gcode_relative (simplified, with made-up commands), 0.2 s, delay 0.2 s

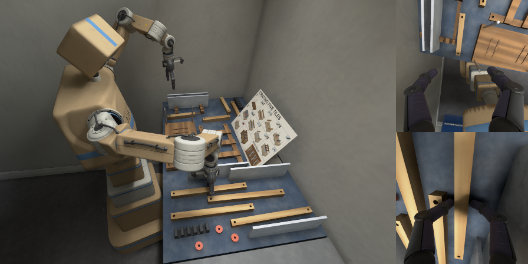R 376 -401 22, -3 -13 -99, 25 96 -14, 31, tips 0 -24 146, 0 24 146. L 384 202 291, 0 0 -100, 0 -100 0, 100, tips 0 59 146, 0 -58 147. Base. Camera 131 -798 821, 30 67 -68, 92 -39 2

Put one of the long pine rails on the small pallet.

T1 G91 G1 X0.0 Y0.0 Z0.0 A0.0 B0.0 C0.0 S8.4
T1 M100 (thumb) 0.0 1.6 -2.2
T1 M100 (index) 0.0 -6.7 -2.4
T2 G91 G1 X0.0 Y0.0 Z0.0 A0.0 B0.0 C0.0 S99.7
